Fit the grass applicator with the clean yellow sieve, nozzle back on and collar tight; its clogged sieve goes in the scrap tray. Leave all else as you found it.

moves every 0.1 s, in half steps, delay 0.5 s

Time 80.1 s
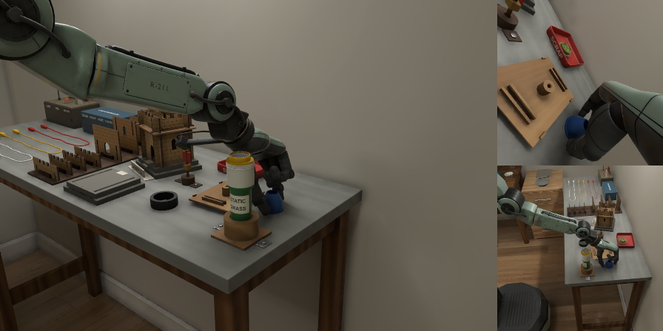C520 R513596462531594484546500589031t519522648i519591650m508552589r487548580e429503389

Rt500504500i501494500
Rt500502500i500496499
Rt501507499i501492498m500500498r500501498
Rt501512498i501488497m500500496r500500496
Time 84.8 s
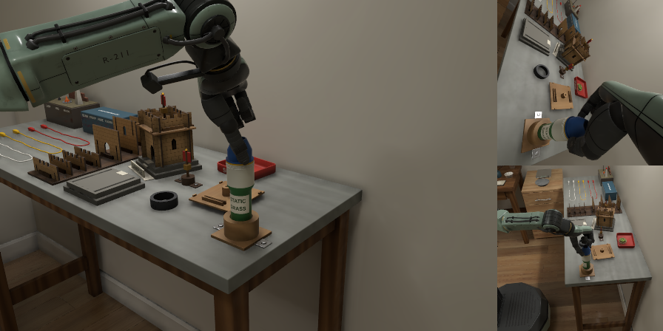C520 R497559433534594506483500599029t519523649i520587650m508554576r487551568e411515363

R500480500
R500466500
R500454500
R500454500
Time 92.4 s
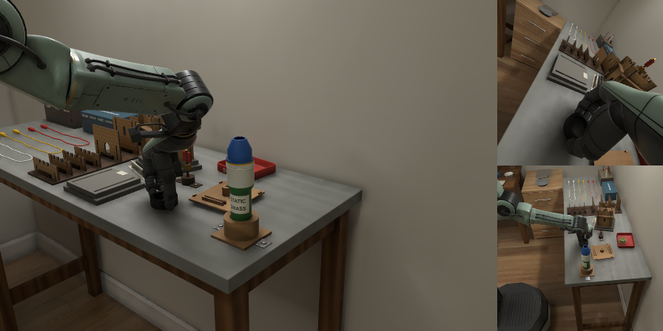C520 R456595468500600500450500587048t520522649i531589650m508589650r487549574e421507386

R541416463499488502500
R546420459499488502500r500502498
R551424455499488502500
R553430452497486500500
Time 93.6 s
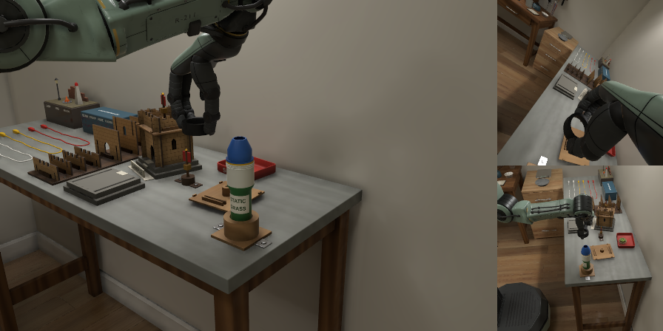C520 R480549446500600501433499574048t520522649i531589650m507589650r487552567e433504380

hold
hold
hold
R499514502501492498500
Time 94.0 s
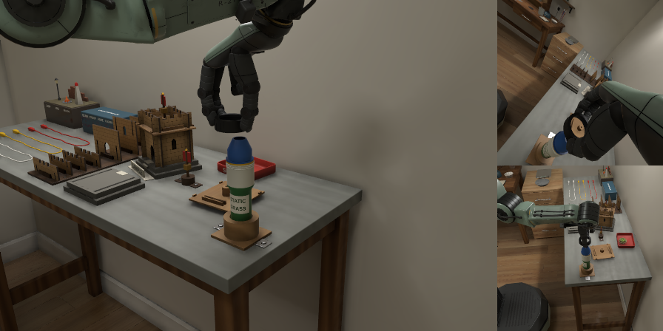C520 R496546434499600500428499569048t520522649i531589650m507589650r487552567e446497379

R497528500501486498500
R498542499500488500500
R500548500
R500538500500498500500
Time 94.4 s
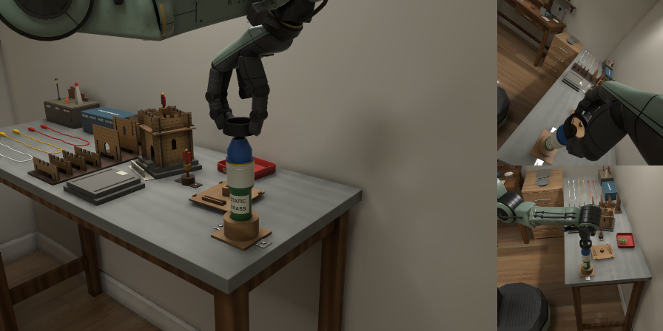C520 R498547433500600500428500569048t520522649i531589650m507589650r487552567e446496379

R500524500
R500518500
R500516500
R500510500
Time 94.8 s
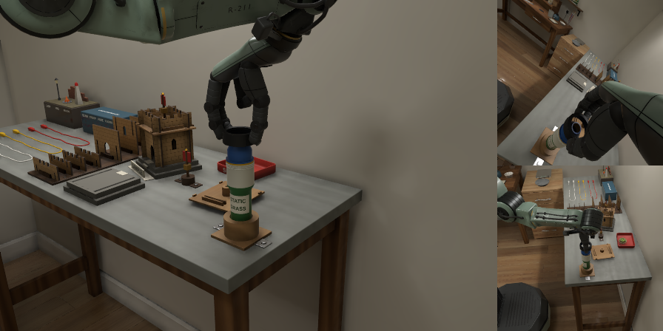C520 R497554433500600500423500563048t520522649i531589650m507589650r487552567e447495380

hold
hold
R500508500
R500512500500502500500
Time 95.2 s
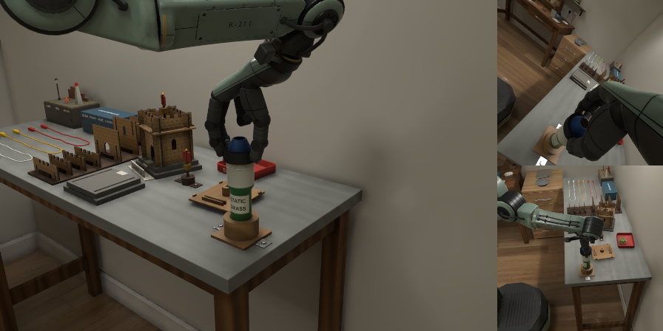C520 R497560433500600500422500563048t520522649i531589650m507589650r487552567e448495381

R498512499500516500500
R500512500500534500500
R500512500499556502500
R498514499499576502500
R498514499500584500500
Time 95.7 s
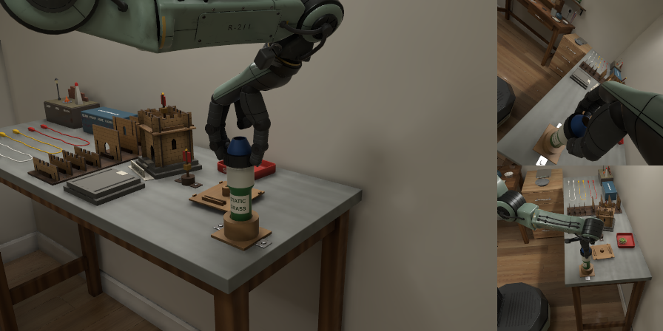C520 R498561433500600500422500563048t520522649i531589650m507589650r487552567e448495381

R498514499500584500500
R498514499500582500500
R498512499500578500500
R498512499500572500500
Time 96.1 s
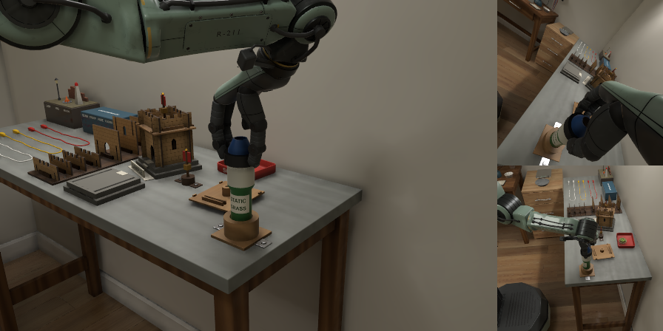C520 R498561433500600500447500585048t519522648i531589650m507589650r487552567e438503374

R498512499500568500500
R498512499498564499500
R498512499498560499500
R498512499500560500500
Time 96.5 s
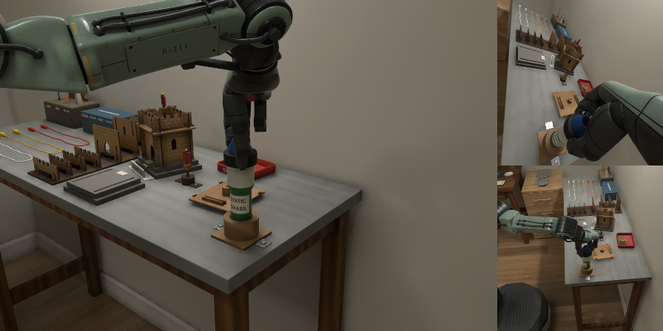C520 R498561433500600500506500600048t519522648i531589650m507589650r487552567e421512367

R498512499500560500500
R498512499500558500500
R498512499500556500500
R498512499497558500500
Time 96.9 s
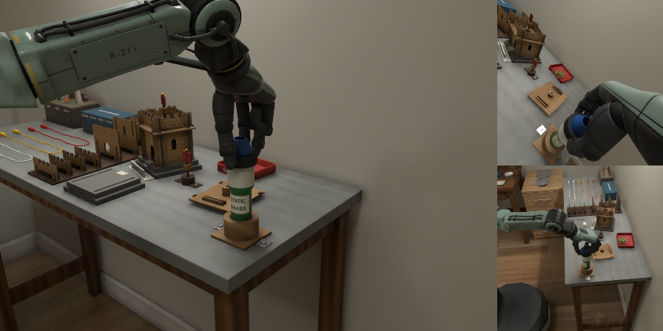C520 R498561433500600500554500584048t519522648i531589650m507589650r487552567e410515364

R498512499497558500500
R498512499500560500500
R500512497499560502500
R500512497499562502500
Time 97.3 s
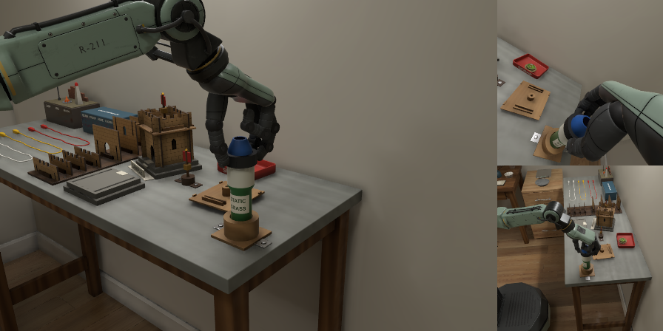C520 R498561433500600501585499553048t519522648i531589650m507589650r487552567e405516364

R498514499497568500500
R498512499497572500500
R498512499499574502500
R498514499499578502500
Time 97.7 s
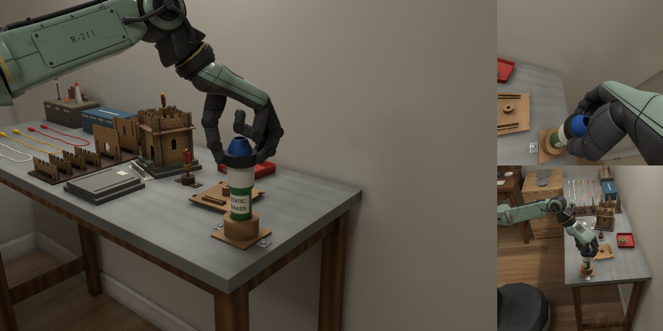C520 R498561433501600501599499511048t519522648i531589650m507589650r487552567e406515368

R500512497498582503500
R498512499498582503500
R498514499499582502500
R498512499499570502500
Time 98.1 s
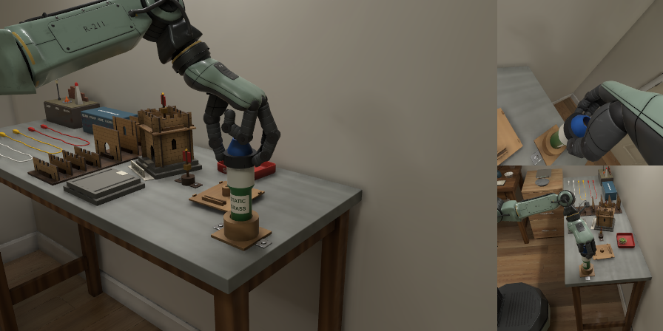C520 R498561433501600501592499461048t519522648i531589650m507589650r487552567e412512378

R498512499498552503500
R497512498498532503500
R497512498500514503500
hold
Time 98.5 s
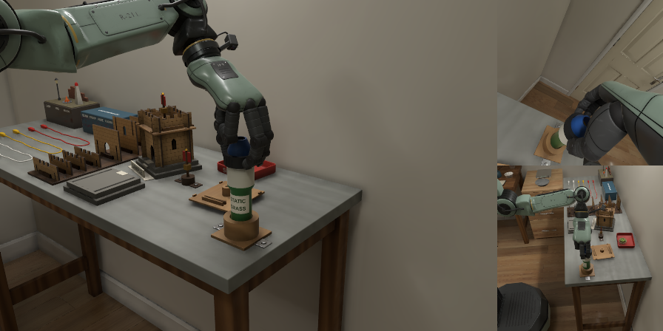C520 R498561434501600501553500415048t519522648i531589650m507589650r487552567e424503393

hold
R498506499499500502500t502522496i498488498m501489497
R500500500t500506499i500497499m500497499
R500500500t500499500i500501500m499500500
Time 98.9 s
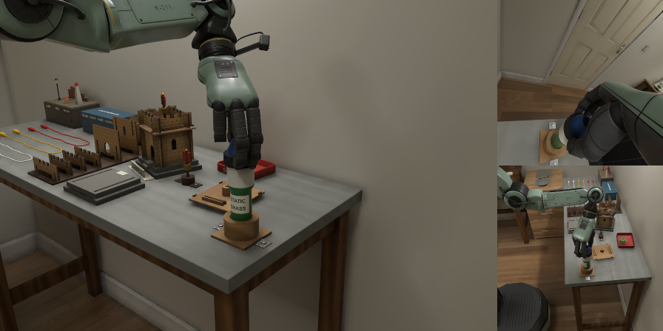C520 R498561433501600500522500402048t519522648i531589650m507589650r487552567e430498398

Rm499501500
Ri500501500
Rt500500499i500501500m500501500
R500500500t500498500i500503500m500503500
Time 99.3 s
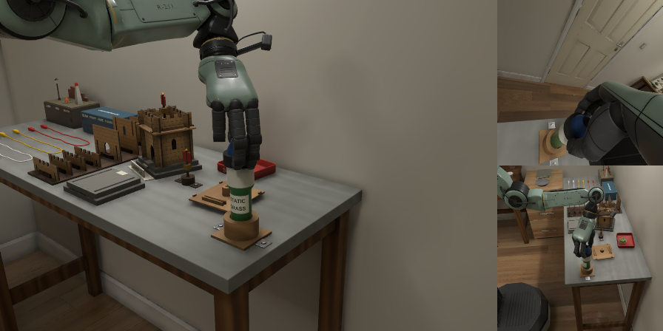C520 R498561433500600500521500402048t519522648i530589650m508589650r487552567e430498398

R500500500500498500500t500494500i500507500m501508500r500498504
R500500500500486500500t500493501i500508500m501508500r500498506
R500500500500470500500t500496500i500505500m501505500r500499508
R498500499500448500500r500499507
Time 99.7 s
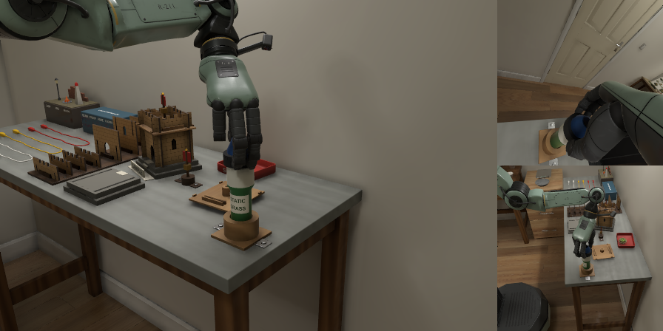C520 R498561433500600500521500402052t519519649i531591650m507591650r487552567e430498398

R500500500500430500500r500499506
R498500499501420498500r500499504
R500500500501418498500
R498500499501418498500
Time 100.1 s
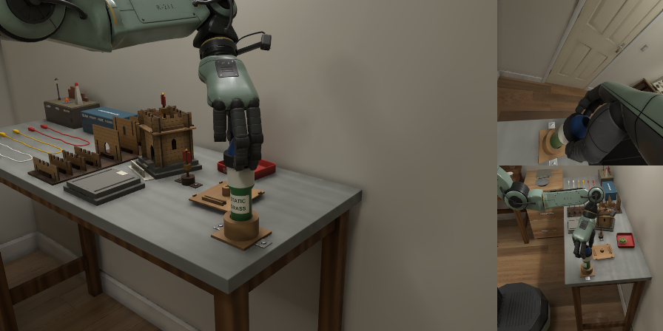C520 R498561433500600500529500404066t519513649i531598650m508598650r487550572e427500396

R500500500501420498500
R500502500501424498500
R500502500501430498500r500500501
R500500500501436498500
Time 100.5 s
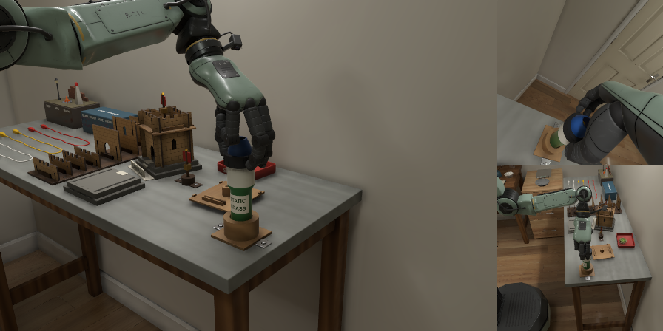C520 R498561433499600500574501433066t519514648i531598650m508599650r487549579e416509383

R500500500503438500500
R500500500503440500500
R500500500503442500500
R500500500503442500500
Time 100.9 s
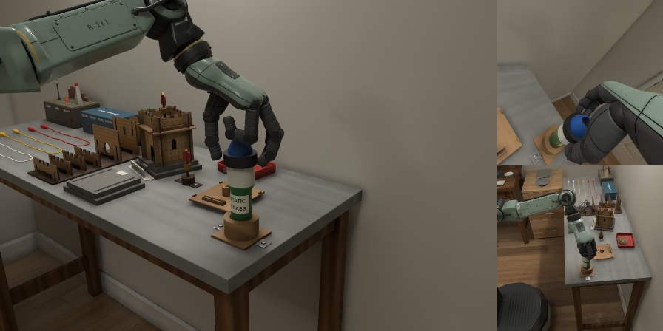C520 R498561433499600499599500486066t519514648i531598650m508599650r487549579e407514371

R500500500502444501500
R500500500500444500500
R502500501500444500500
R502500501502444501500
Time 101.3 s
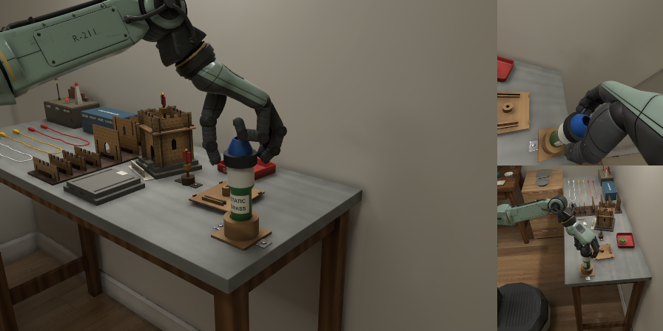C520 R498561433500600499595500533066t519514648i531598650m508599650r487549580e405516365

R500500500502440501500
R501500498502438501500
R503500500502436501500
R500500500499432502500
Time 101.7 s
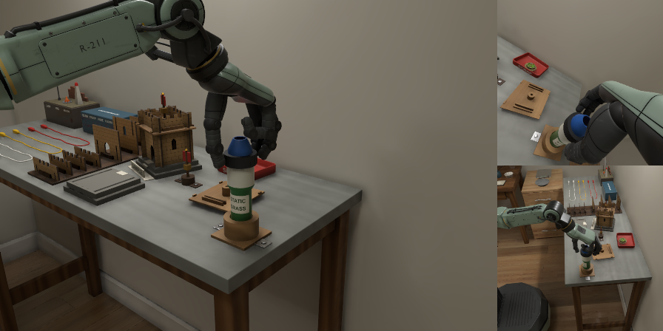C520 R498561433501600499572500570066t519514648i531598650m508599650r487549580e408515364

R500500500499428502500
R502500501499424502500
R500500500499420502500
R501498498499416502500
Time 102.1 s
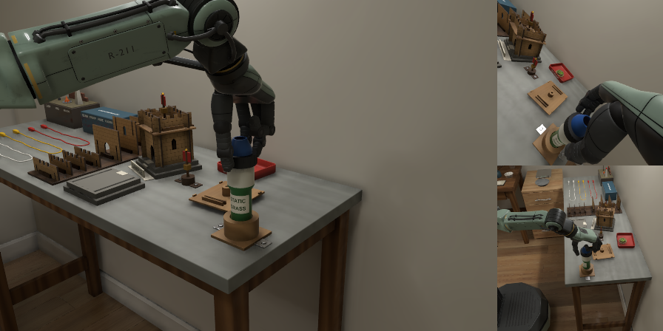C520 R498561433501600500533500595066t519514648i531598650m508599650r487549580e417513366

R500498500499414502500
R500498500498412503500
R500498500498416503500
R499498502499422502500
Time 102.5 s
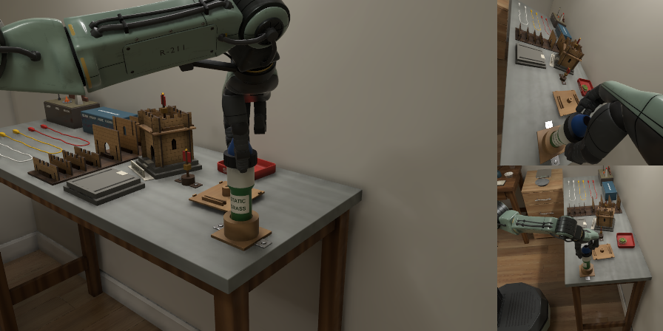C520 R498561433501600500477500597066t519514648i531598650m508599650r487549580e433506371

R497498500497436500500
R498496499497452500500
R498498499497468500500
R500498500
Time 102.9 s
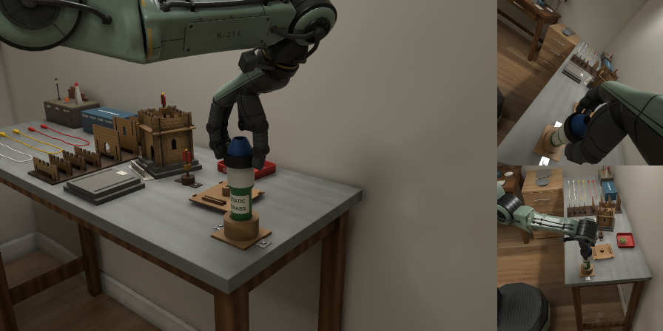C520 R498561433501600501427500568066t519514648i531598650m508599650r487549580e446497379

hold
hold
Rt500502500i500498500m500498500
Rt500506500i500495500m500495500
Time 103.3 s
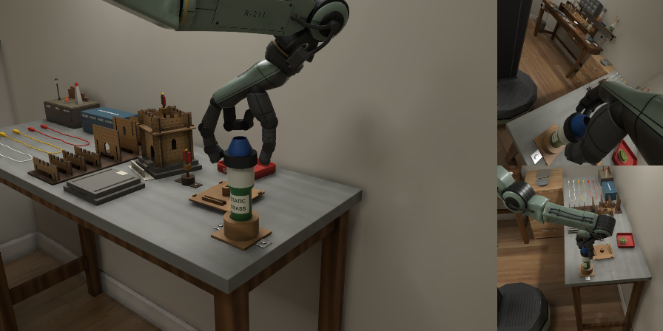C520 R498561433500600501403500523066t519514648i531598650m508599650r487549580e457483390

Rm500495500
Ri500495500m500495500
Rt500504500i500495500m500495500
Ri500495500m500495500
Rt500504500i500495500m500495500
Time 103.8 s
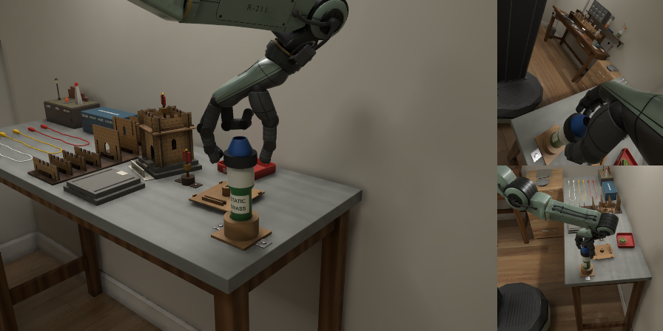C520 R498561433500600500402500520064t519514648i531598650m508598650r487549580e457482391

Ri500498500m500498500
Rt501516498i499493499m500493498r500500497
Rt502528494i499488497m500488496r500500496
R500502500t503531493i498486497m500486495
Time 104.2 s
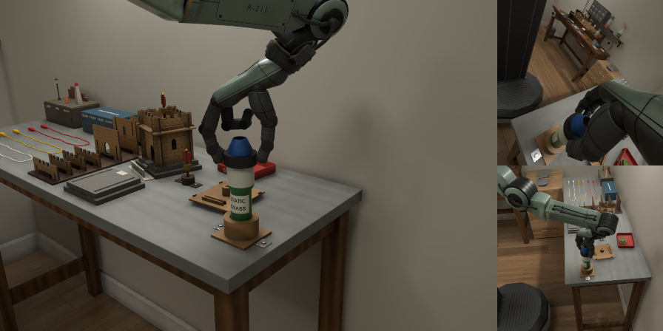C520 R498561433500600500402500520053t519520648i531591650m508591650r487549580e457482391

R500508500t503531492i498484496m500484495r500500497
R498512499500502500500t503531493i498484497r500500497
R498512499500514500500r500500497
R498512499500530500500r500500497
R498512499500552500500r500501497
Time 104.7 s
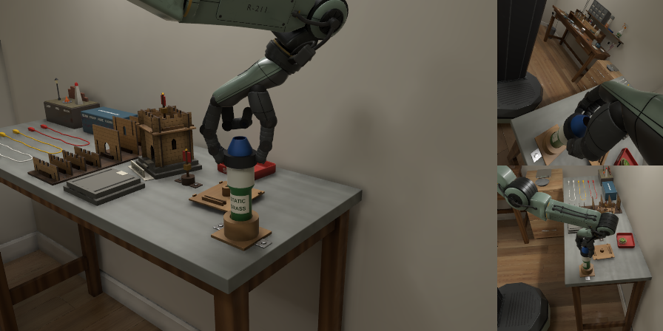C520 R498561433500600500402500520048t519522648i531589650m508589650r487549577e457482391

R498512499500572500500
R498512499500582500500m499485496r500501497
R500514497502584501500
R498514499502584501500r500501497
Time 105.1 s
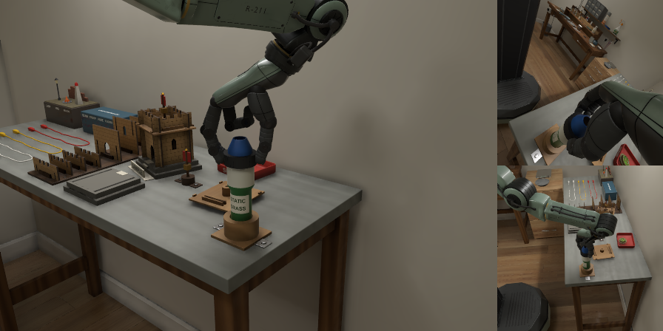C520 R498561433500600500405500531048t519522648i531589650m508589649r487549573e455485389

R498514499500586500500
R498512499500586500500
R498512499500584500500
R498512499500580500500
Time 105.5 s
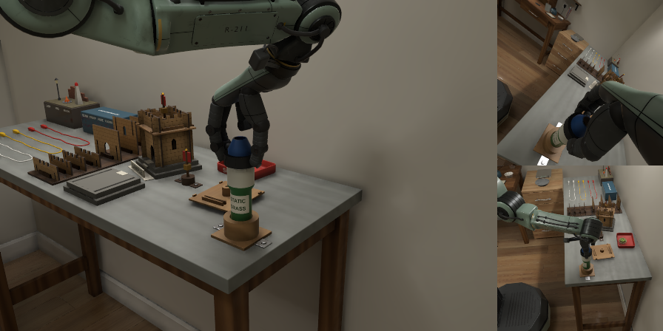C520 R498561433500600500438500578048t519522648i531589650m508589649r487550570e443499377

R498512499500574500500
R498512499501568498500
R500512497501566498500
R498512499500564500500
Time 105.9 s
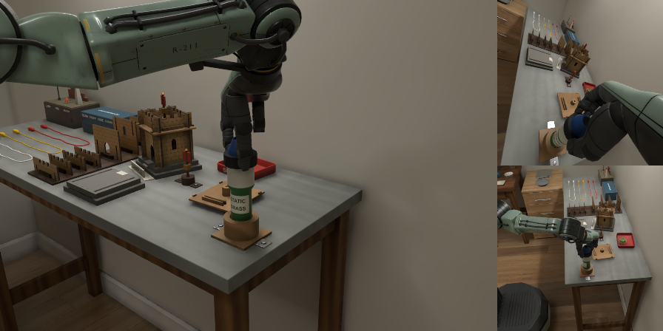C520 R498561433500600500489500599048t519522648i531589650m508589649r487551568e430508370

R498512499498560499500
R498512499498558499500
R498512499500558500500
R500512497500558500500
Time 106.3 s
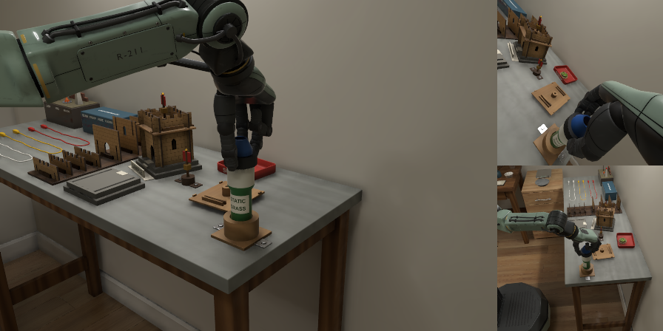C520 R498561433500600501548499588048t519522648i531589650m508589649r487551568e412514364

R500512497498558499500
R498512499497556500500
R498512499499558502500
R500512497500562500500
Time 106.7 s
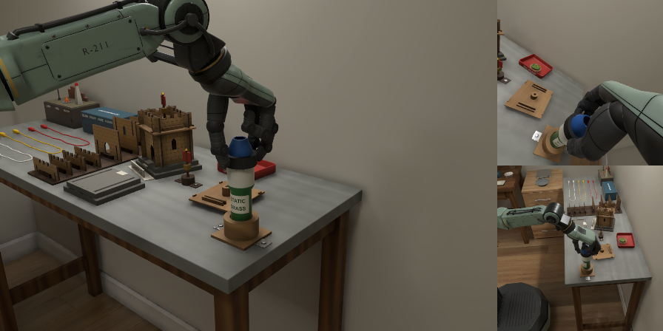C520 R498561434500600501578500562048t519522648i531589650m508589649r487551568e407516364

R500512497497564500500
R498512499497566500500
R498512499497572500500
R498512499499576502500
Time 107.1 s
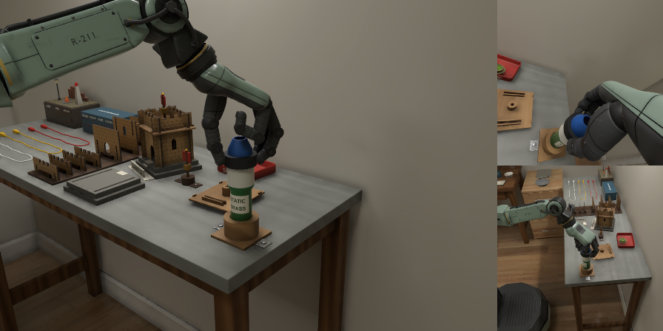C520 R498561434500600501598500518048t519522648i531589650m508589649r487551568e405516366

R498514499499580502500
R500512497498582503500
R498512499498582503500
R498512499496578502500
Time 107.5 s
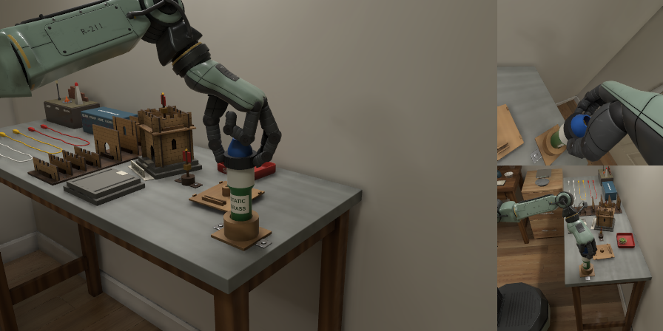C520 R498561433501600501595500468048t519522648i531589650m508589649r487551568e410513375

R497512498496568502500
R497512498498552503500
R497512498499534502500
hold
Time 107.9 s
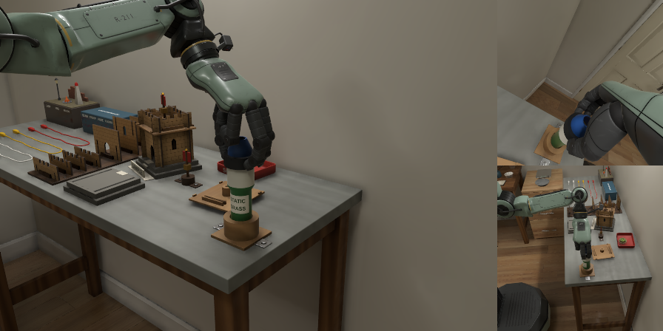C520 R498562433501600502565501424048t519522648i531589650m508589649r487551568e418508386

hold
hold
R500506497t502518497i499491499m500492498
R501500498t500502500i500499500m500499500
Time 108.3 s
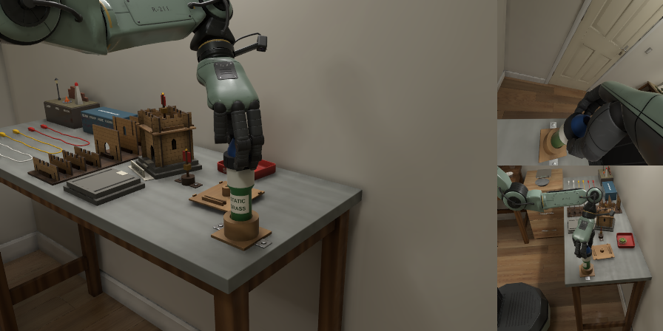C520 R498562433501600500523500403048t519522648i531589650m508589649r487551568e429498398

R500500500t500499500i500501500m500501500
hold
R498500499t500500499i500501500m500501500
Rt500499500
Rt500496500i500504500m500504500
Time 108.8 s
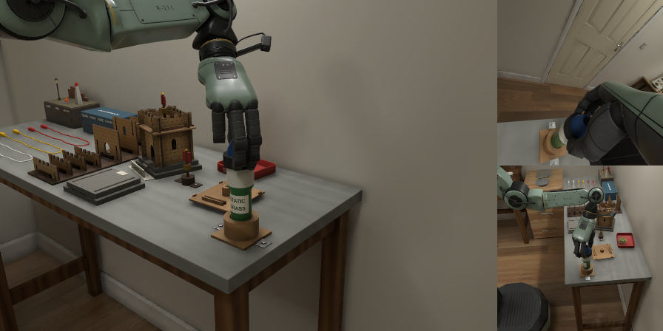C520 R498561433501600500522500402049t519522648i531589650m508589650r487551568e430498398

R500500500502498501500t500492501i499509500m500509500r500498505
R500500500500486500500t500494500i499508500m500507500r500497507
R500500500500470500500t500497500i500504500r500498509
R500500500500448500500r500500507
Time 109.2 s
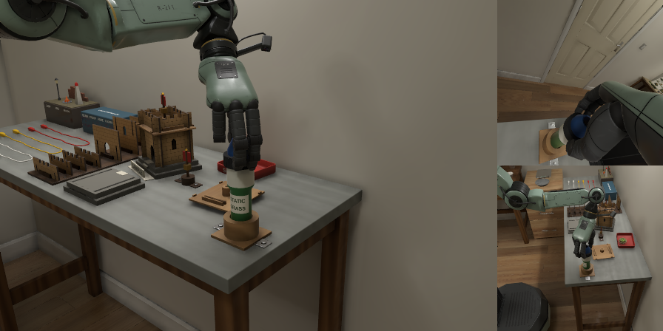C520 R498561433501600500521500402053t519519648i531591650m508591650r487551568e430498398

R498500499500430500500t500501500
R498500499500420500500r500500503
R500500500501418498500
R500500500501420498500
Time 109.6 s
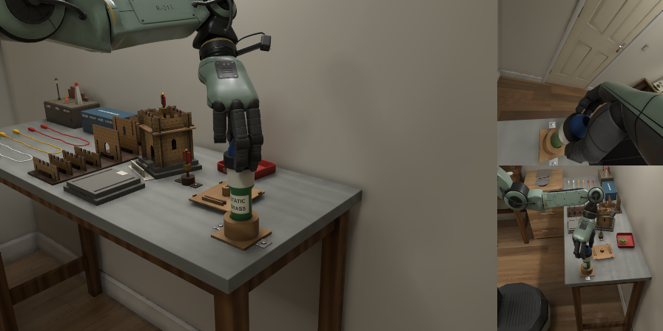C520 R498561433500600500526500403066t519513649i531598650m508598650r487549572e429499397

R498502499501422498500
R500502500501424498500
R500500500501428498500
R500500500501434498500
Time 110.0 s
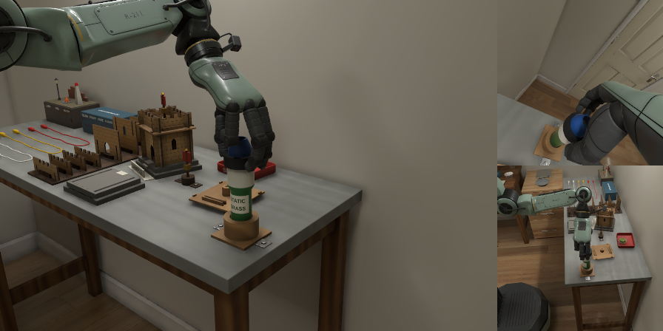C520 R498561433499600500574501433066t519513649i531599650m508599650r487548579e416509383

R500500500503438500500
R500500500503440500500
R500500500503442500500
R500500500503444500500
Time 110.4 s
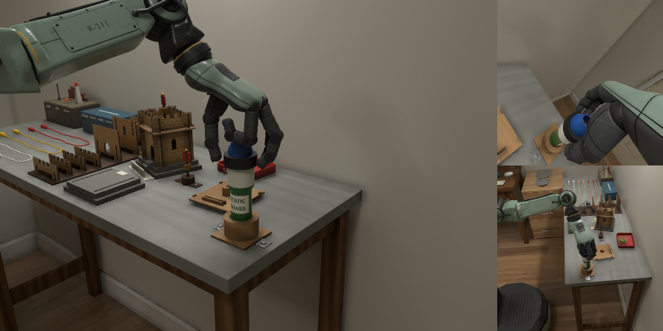C520 R498561433499600499599500486066t519513649i531599650m508599650r487548580e408514371

R501500498502444501500
R500500500502444501500
R502500501502444501500
R500500500500444500500
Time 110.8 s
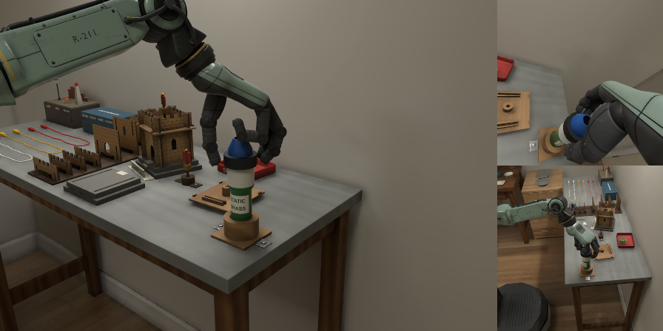C520 R498561433500600499596500528066t519513649i531599650m508599650r487548580e405516366

R500500500500440500500
R500502500502438501500
R503500500502438501500
R503500500499432502500
